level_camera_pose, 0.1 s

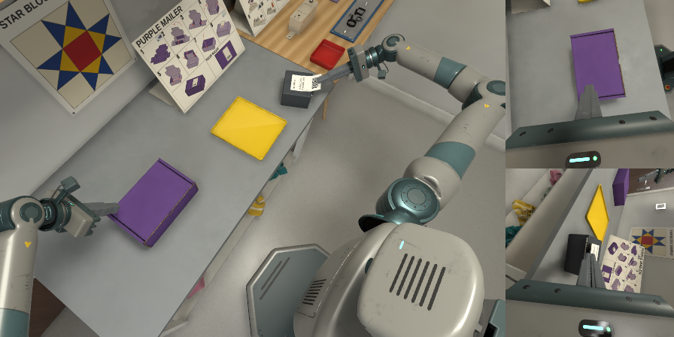R 269 812 730, -87 47 -14, -49 -87 8, 0. L -380 756 215, 23 91 33, 82 0 -57, 0. Base. Camera 911, 1 91 41, 100 -1 0
R567703432413547486451413508000 L405689304523591533582500443000 B500500500

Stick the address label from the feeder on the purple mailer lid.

R567696433413548486451413507000
